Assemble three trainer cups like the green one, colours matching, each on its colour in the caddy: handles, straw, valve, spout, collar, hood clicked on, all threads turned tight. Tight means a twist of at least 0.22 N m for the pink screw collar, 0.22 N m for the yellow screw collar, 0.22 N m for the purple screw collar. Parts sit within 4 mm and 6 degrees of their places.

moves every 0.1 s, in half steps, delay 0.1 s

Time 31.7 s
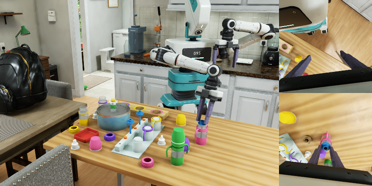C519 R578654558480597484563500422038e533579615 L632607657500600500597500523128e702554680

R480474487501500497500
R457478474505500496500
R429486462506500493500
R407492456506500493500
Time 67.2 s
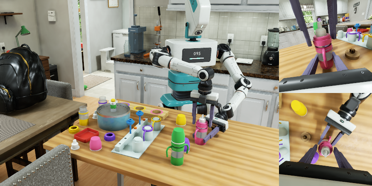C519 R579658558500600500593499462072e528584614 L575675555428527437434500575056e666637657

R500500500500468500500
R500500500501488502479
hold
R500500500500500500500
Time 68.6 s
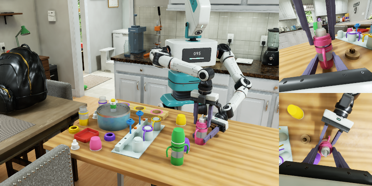C519 R579658558500600500571500430059e529583614 L575675555428527437434500575056e665637657

R500500500500600500500
R500500500500600500500
R500500500500600500500
R500500500498602501500
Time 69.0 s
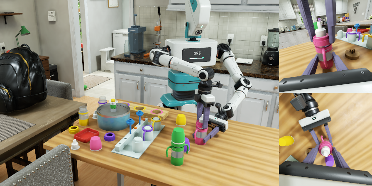C519 R579658558500600500512500401059e529583614 L575675555428527437434500575056e666637657

R500500500498602501500
R500500500500600500500e503488503
R500500500500600500500
R500500500500600500500
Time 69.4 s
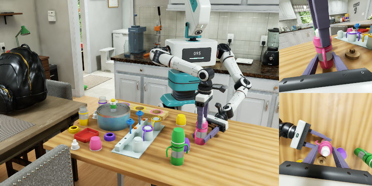C519 R579658558500600500439500420059e529581614 L575675555428527437434500575056e666637657

R500500500500600500500
R500500500500600500500
R501500502500602500500
R501500502500602500500
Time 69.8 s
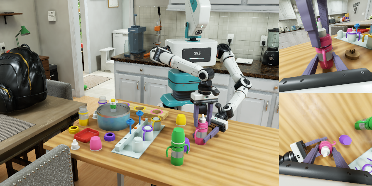C519 R579658558500600500400500494059e530579615 L575675555428527437434500575056e666637657

R501500502500600500500
R500500500500600500500
R500500500500600500500e509490501
R500500500500600500500
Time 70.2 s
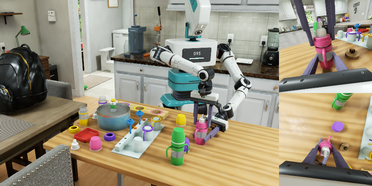C519 R579658558500600500425500566059e531578615 L575675555428527437434500575056e666637657

R501500502500600500500
R501500502500598500500
R500500500500588500500
R500500500500572500500
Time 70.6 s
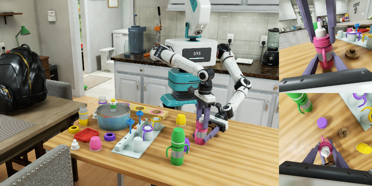C519 R579658558500600500489500599059e532576615 L575675555428527437434500575056e666637657

R500500500500554500500
R499500498500544500500
R499500498500534500500
R499500498500526500500
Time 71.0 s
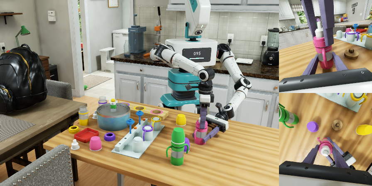C519 R579658559500600500522500598058e532576615 L575675556426527439436500577056e665637657

R497500499500518500500
hold
hold
R499502498
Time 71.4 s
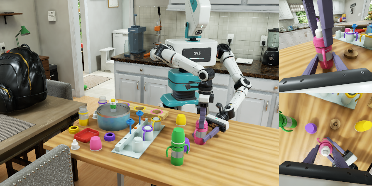C519 R579658559500600500529500596058e532575615 L575675556425528440438500578056e665637657

R499502498500510500516 L504502494498490501519
hold
hold
L503500497
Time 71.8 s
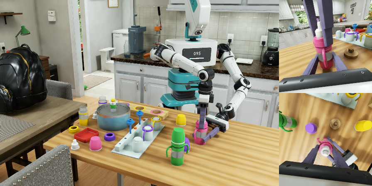C519 R578658558500600500531500595074e532576615 L575675555426527439436500577065e665637657

R503500501
L500502500500496500500
hold
hold
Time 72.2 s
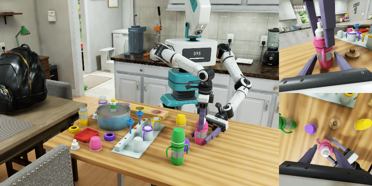C519 R579658558500600500533500594074e532576615 L575675555428527437434500575075e666637657

hold
hold
R500482500 L513498512
R500460500e500476506 L529496523
R500440500498500501500e501466508 L546494533
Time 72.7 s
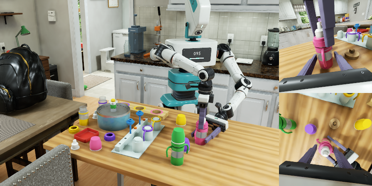C519 R579656558500600500533500594074e532573616 L577675557428527436434500575075e670636659

R498432501498500501503e501466508 L554490543
R489442500502494504500 L560480547503500497500
R473456498502486506500 L562468546508502493500
R438474495504478509500 L567448542511502489500
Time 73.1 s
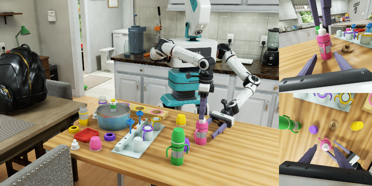C519 R577643558498600500530500595077e532567618 L589672567429529437434500575075e688626662

R403484494503474514500 L571430542512502487500
R382492492503474514500e435498505 L576420543514500486500
R373494489501474513500e427498506 L578416544514500486500
R370500488501474513500e429498511 L574426539513500484500
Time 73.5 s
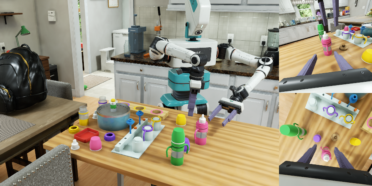C519 R555639557489599501511500599077e519566619 L606656576432541440434500575075e702591664

R371502490501476513500e427508512 L568442535512502487500
R371504490501476513500e428512514 L552466527511502489500
R372506487499476513500e434508518 L534488519508502493500
R372508487499478513500e435516520 L516498508
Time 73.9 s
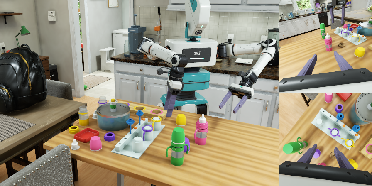C519 R526640554480598498492500600077e503568622 L619646584436552444434500575075e706574672

R372510487498478512500e435522520
R371512485496478512500
R372514487496478512500
R374516486496476512500e446524526
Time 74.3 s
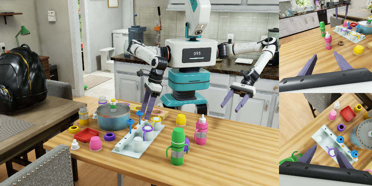C519 R497642551472596492475500597077e489572628 L620646584436553444434500575075e706574672

R374518486496476512500e447532528
R376524486496476512500e454526530
R376528486494476511500
R377534485492476512500
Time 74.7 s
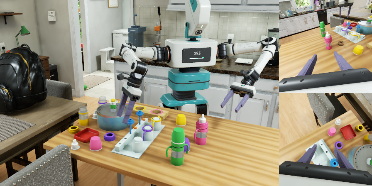C519 R469647548466593484457500590077e479578634 L620646584436553444434500575075e706574672

R383542487492474512500
R402550488494474511500
R424554488494476511500
R455548490492482507500
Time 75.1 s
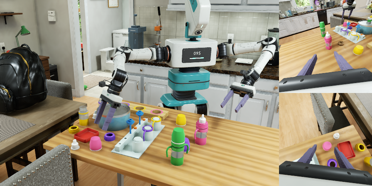C519 R447655546463589474442500582077e473583638 L620646584436553444434500575075e706574672

R481534495495490504500
R497518497
hold
R502500499498500501500
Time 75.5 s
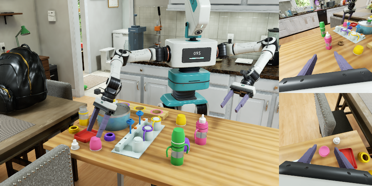C519 R441663544462587468435500576077e471587639 L620646584436553444434500575075e706574672

hold
hold
hold
hold
R501514502
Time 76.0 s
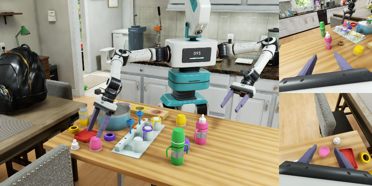C519 R441663544462587467435500576077e471587639 L620646584436553444434500575075e706574672

R503532501502500499500
R502548499
R501556497
R500556500
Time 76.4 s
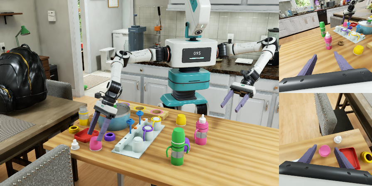C519 R442671544462587468435500576077e473591637 L620646584436553444434500575075e706574672

R501550502
R500536500
R500522500
hold
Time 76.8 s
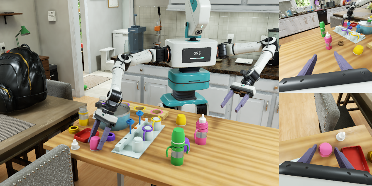C519 R442681544462587468435500576077e475594635 L620646584436553444434500575075e706574672

hold
hold
R500500500500500500474
hold
hold
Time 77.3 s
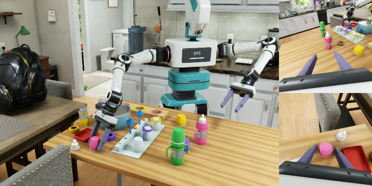C519 R442681545462587468435500576077e475594636 L620646584436553444434500575075e706574672

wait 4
R500500500500500500492
hold
hold
R500484500
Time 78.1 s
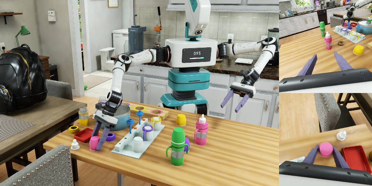C519 R442681545462587468435500576059e475595636 L620646584436553444434500575075e706574672

R502462499500498500500
R516430502500496500500
R531408507500494500500
R553402513500490500500
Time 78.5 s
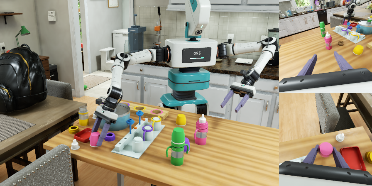C519 R444670545463587467433500574059e470588640 L620646584436553444434500575075e706574672

R573408516500488500500
R589420518502490499500
R600434522502490499500
R607444524502488499500
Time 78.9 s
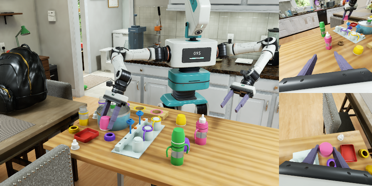C519 R458652548466587464428500569059e467584645 L620646584436553444434500575075e706574672

R610452527502488499500
R614460527502490499500e511476491
R618468526502490499500e520472481
R620472525502488499500e526474474
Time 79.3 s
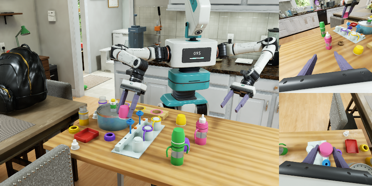C519 R485640554469587461422500562059e468578645 L620646584436553444434500575075e706574672

R620474525502488499500e528476474
R619478527502488499500e535474469
R619482527500488500500e540474466
R621484527500488500500e548474463
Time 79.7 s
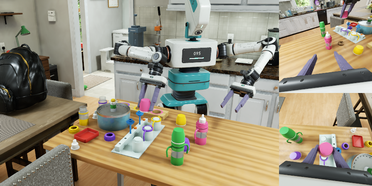C519 R512634560472587458416500555059e476573638 L620646584436553444434500575075e706574672

R621488527502488499500e555474460
R619490527502488499500e561476460
R619494527499488498500e567478462
R622496528499488498500e574478464
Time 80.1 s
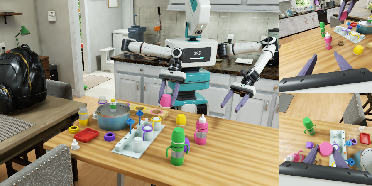C519 R535632566475587456412499548059e486568631 L620646584436553444434500575075e706574672

R619496527502486499500e577480467
R607500524502486499500e573486473
R590506520499488498500
R562508514499490498500 L500500500
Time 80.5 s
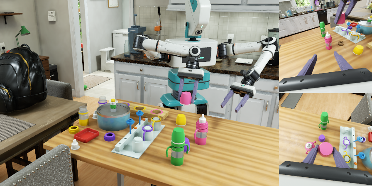C519 R563632572480587454408499538059e506564623 L620646584436553444434500575075e706574672

R535506507500490500500
R516504502
hold
hold
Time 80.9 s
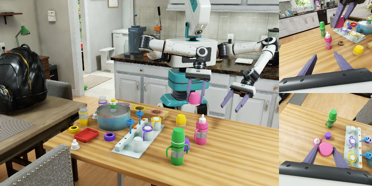C519 R570633574483587453406499533059e509564621 L620646584436553444434500575075e706574672

hold
hold
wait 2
R510500481499500498500
R518500460
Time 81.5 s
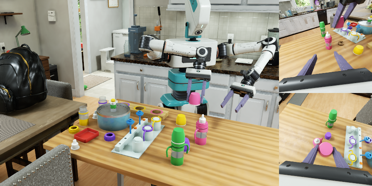C519 R571633572483587453406500533059e510564621 L620646584436553444434500575075e706574672

R527504444
R530508436
R527518444
R520530458
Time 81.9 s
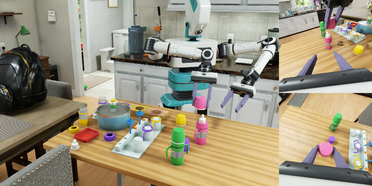C519 R577635560483587454406500534059e519568618 L620646584436553444434500575075e706574672

R510550477
R503564492
R500560500e504522494
R500548500502500499500e503516497
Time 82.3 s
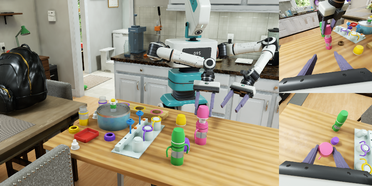C519 R578647556484587453406500534059e521574616 L620646584436553444434500575075e706574672

R500534500
R500524500
R500512500
R500512500
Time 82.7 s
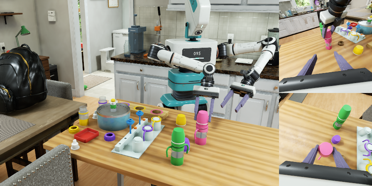C519 R578652557484587454406500533059e522575616 L620646584436553444434500575075e706574672

hold
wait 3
R500506500
R499512498
R499518498
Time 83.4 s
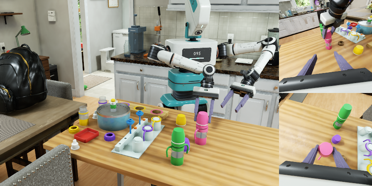C519 R578653556484587453406500534059e522576615 L620646584436553444434500575075e706574672

R498522496
R498528496
R498532494
R498536494
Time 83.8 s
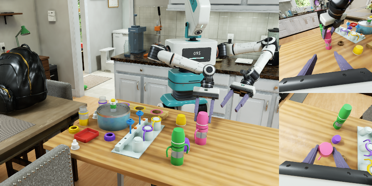C519 R578653556483587453406500534059e522576615 L620646585436553444434500575075e706574672

R498538494
hold
R498534494
R498528496
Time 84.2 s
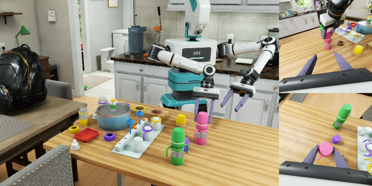C519 R578653556483587453406500534059e523577615 L620645585436553444434500575075e706574672

R498522496
R499514498
R500508500
hold
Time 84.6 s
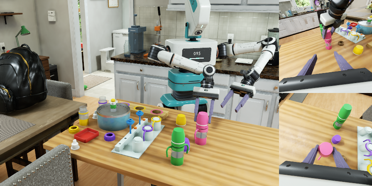C519 R578653556483587453406500534059e522577615 L620646584436553444434500575075e706574672

hold
R500488500500498500500
R501468502500492500500
R497448510499472498500
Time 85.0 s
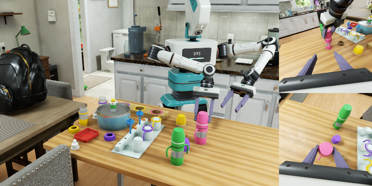C519 R578651556484587453405500532059e522576615 L620646584436553444434500575075e706574672

R491444525500450500500
R482450540500436500500
R476462553502432499500e391486540
R472468565502432499500e390496549
